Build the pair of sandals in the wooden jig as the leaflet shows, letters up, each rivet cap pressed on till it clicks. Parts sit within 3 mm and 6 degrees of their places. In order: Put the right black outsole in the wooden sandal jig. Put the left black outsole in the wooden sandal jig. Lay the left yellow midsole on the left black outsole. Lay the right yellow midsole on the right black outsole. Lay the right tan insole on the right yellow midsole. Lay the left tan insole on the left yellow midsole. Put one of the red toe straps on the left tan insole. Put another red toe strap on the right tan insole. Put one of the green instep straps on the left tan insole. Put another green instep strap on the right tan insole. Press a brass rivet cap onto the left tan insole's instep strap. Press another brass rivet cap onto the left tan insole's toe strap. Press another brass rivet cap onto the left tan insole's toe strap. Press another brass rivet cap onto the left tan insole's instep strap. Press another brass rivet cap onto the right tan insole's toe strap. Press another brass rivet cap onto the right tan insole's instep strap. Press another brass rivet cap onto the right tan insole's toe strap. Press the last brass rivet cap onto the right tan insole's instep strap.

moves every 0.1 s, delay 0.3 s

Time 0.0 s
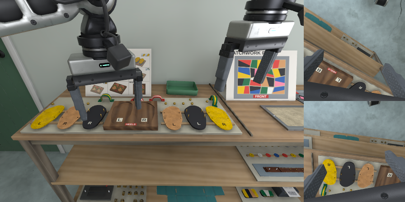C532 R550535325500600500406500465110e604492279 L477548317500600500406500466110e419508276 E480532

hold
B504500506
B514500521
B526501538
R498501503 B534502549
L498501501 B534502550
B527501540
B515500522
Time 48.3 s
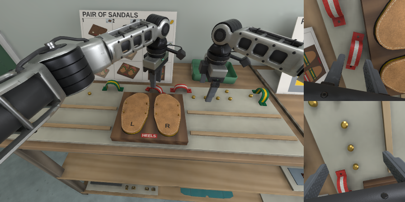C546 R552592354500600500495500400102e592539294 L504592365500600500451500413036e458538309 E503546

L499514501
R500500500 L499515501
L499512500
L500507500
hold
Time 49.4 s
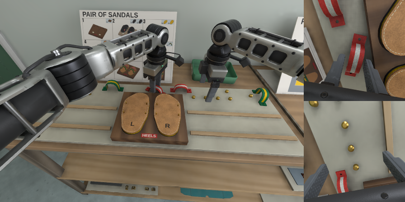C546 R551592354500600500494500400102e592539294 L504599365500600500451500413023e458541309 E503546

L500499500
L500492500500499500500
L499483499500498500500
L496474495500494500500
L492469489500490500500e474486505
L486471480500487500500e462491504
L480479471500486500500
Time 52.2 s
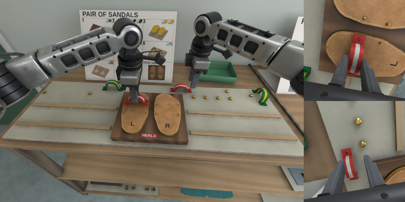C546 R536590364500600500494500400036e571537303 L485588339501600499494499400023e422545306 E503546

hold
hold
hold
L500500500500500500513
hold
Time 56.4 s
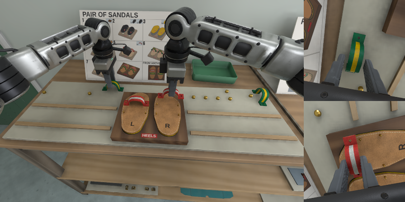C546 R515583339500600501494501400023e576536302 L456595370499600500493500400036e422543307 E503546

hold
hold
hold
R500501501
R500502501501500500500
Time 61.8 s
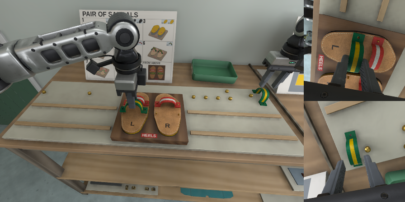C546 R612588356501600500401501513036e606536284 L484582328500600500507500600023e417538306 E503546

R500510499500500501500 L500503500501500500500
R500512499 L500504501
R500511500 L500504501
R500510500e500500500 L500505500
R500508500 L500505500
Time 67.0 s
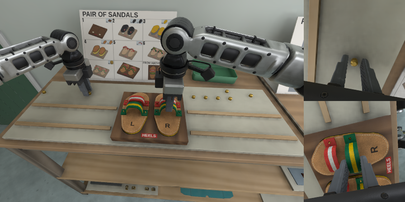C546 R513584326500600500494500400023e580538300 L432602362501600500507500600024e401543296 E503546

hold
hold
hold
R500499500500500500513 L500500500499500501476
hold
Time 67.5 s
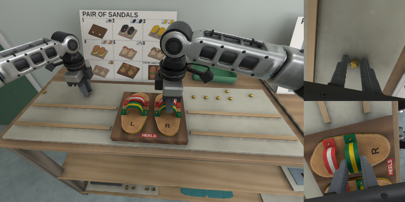C546 R513586326501600500494500400023e579538300 L432603362501600500507500600024e401544296 E503546

L500501500500500500500
hold
R501497500 L500496500
R502491501 L501487500
R505485505 L503477498e497488500
R510483510 L507470495e497485501
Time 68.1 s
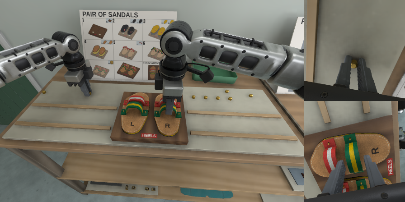C546 R513585326501600500494500400036e579538300 L432603362500600500507500600013e401543297 E503546

R518486517 L515469489
R525493523 L524474481
R528499527 L531482476
R530504529 L536492472
R530507530 L539498470
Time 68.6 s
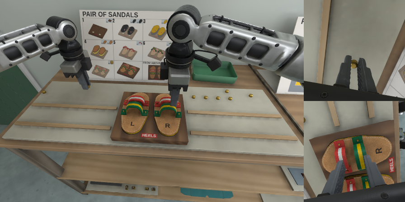C546 R519578332501600500494500400036e583534299 L437589358500600500507500600013e399537296 E503546

R531509529 L540500469
R530513527 L540500470e510501507
R527519525 L539501470e512501508
R521523521 L536502472e513503508
R514526514 L531504476e512504507
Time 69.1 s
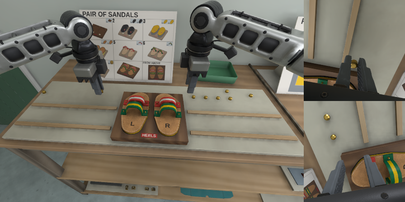C546 R535581348500600499494499400036e586535298 L457585342500600500507500600013e402538298 E503546

R507524507501500500500 L523506483
R503519503 L514509490
R500511501 L506508495
L502504498
R500500500
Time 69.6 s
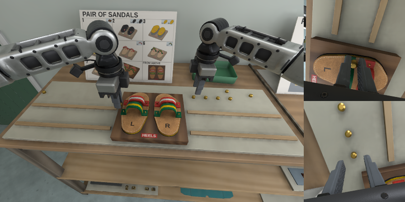C546 R544594356500600500494500400036e586540297 L473588330500600500507500600013e408540301 E503546

L500500500
R500500500
R500503500500501500488 L499502500
R500508500 L498505500500500499500
R500511500500500501500 L498506500
R499511500 L499505500
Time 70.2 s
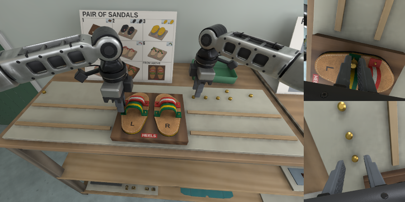C546 R544596356500600500494500400036e586541297 L474589329500600500507500600013e408541301 E503546

R500510500 L500505500
R500508500 L500505500
R500506500 L500506500
L500507500
L500508500
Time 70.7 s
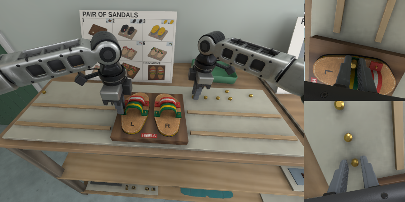C546 R544601356500600500494500400024e586544297 L474592329501600500507500600013e407543300 E503546

L499507499
L499504499
L499501499
L499498499
L499495500
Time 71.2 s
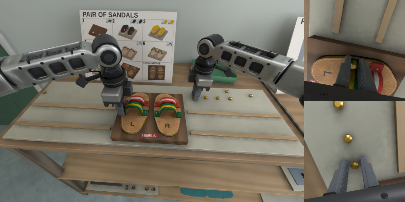C546 R544602356500600500494500400024e585544297 L474593329501600500507500600013e407543300 E503546

L500494500
hold
hold
hold
L499500499
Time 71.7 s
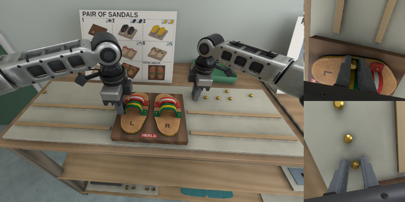C546 R544602356500600500494500400024e586544297 L474592329501600500507500600013e407542300 E503546

L499501499
L499502499
L499503499500500500500
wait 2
R500500500500500500476 L499503499500500500511
hold
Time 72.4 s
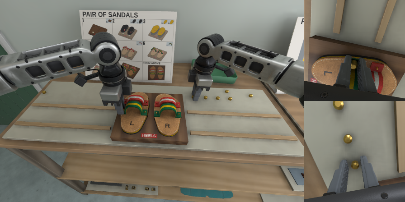C546 R544602356500600500494500400024e585544297 L473592329501600500507500600013e407543300 E503546

L499503500
hold
R500497500 L497500501
R500492500 L494495502
R498484500 L486491506
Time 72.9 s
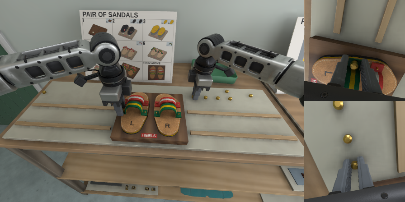C546 R544602356500600500494500400013e586544297 L473592329501600501507499600024e407543300 E503546

R497477499e501486502 L475492510
R493473497 L464496514
R487472495 L457498517
R479475493 L454499518
R473481491 L452500518
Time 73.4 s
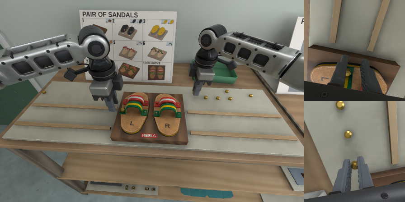C546 R542593355500600500494500400013e586539297 L463589333501600500507500600024e400541296 E503546

R468488488 L452501518
R464494487 L452501518e486494487
R463498487 L452500518e489492490
R463500487 L453499519
R463500487 L453500519
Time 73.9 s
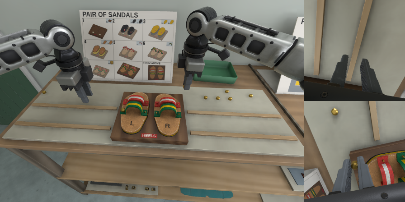C546 R527584350500600500493500400013e580536300 L437589343501600500507500600024e390539287 E503546

R463501486 L452501518500500501500
R464502486e477499505 L452501518
R465503487e477498504 L453500519
R469505489 L453500519
R476508491 L453501519
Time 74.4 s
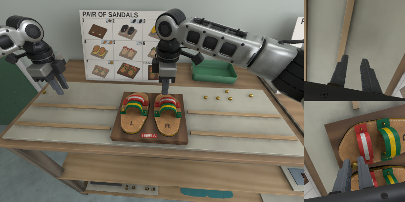C546 R507584342500600500493500400013e567536303 L410589353501600500507500600024e387537285 E503546

R484510494 L456504518
R492510498 L462509516
R498508500 L472513512
R500505500 L486515506
L496513503
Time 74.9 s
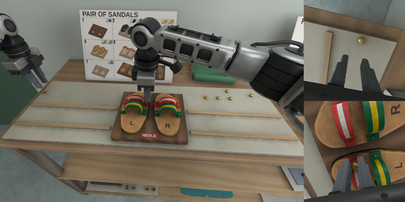C546 R495588338500600500493500400013e559538304 L386591363501600499507500600024e393537291 E503546

hold
L500501501
R500499500500500499500
hold
hold
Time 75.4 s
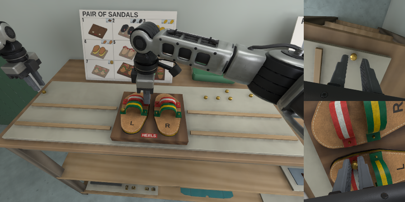C546 R495589338499600500494500400013e559539304 L382596364501600500507500600024e397538294 E503546

R500503500500499500500 L500505499
R500505501 L500510499500499501500
R500505501500499500500 L499512499
R500504501 L500511500500500500500
R500504500 L500509500
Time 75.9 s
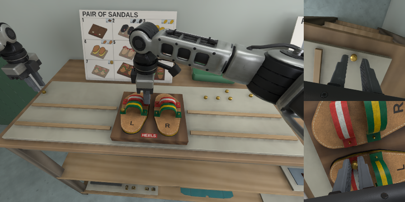C546 R495590338500600500494500400013e559539304 L382598364500600500507500600024e396539293 E503546

R500505500 L500507500
R500506500 L500504500
R501508500
R501508500
hold
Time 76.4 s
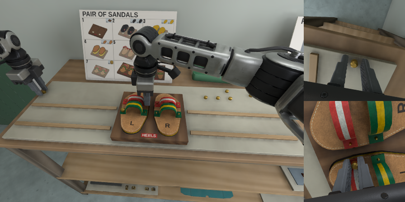C546 R495592339500600501495501400013e558540304 L382602364500600500507500600024e397541294 E503546

R500503500
R500500500
R500497500
R500495500
hold
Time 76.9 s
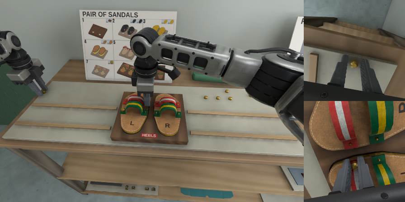C546 R495593339500600500495500400013e559540304 L382603364500600500507500600024e397541294 E503546

hold
hold
R500499500500500501511 L500500500500500500476
hold
hold
hold
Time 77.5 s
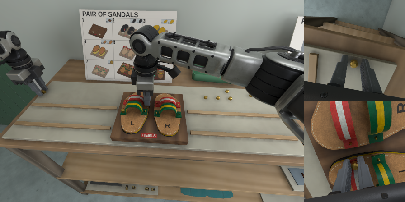C546 R495591339500600500495500400013e559540304 L382602364500600500507500600024e397541294 E503546

R501497500 L500496500
R501492500 L501487500
R504486501 L505476499
R510483502 L511468496e488484492
R520484505 L522467494
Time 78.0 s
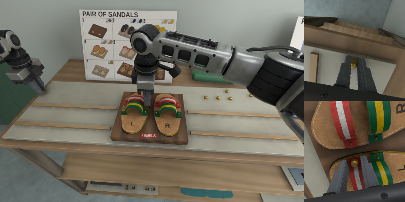C546 R495590339500600500495500400024e559539304 L382600364500600500507500600013e397540293 E503546

R529488508 L535475490
R534493510 L544485488
R537496510 L549494487
R538498510e527497494 L552499487
R538500510e525495494 L552500487
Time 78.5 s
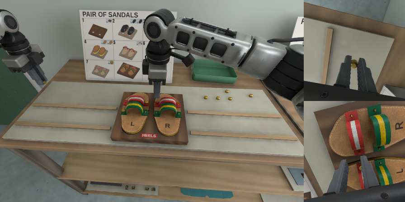C546 R507583342500600500495500400024e568536303 L397586360499600501507499600013e390535288 E503546

R538501510 L552501486
R538500510 L552501486499499499500e507500507
R538500511500501499500 L552500487
R538500511 L552500487500500500500
R538502510 L552501486
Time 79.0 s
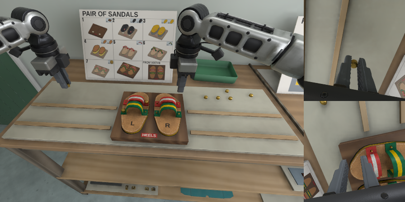C546 R528582347500600500495500400024e582535299 L425586352500600500506500600013e391536289 E503546

R538504510500500500500 L552500487
R536508510 L552500487
R531514509 L551501487e524502517
R523519506 L548502487e524499516
R515522503 L543503489
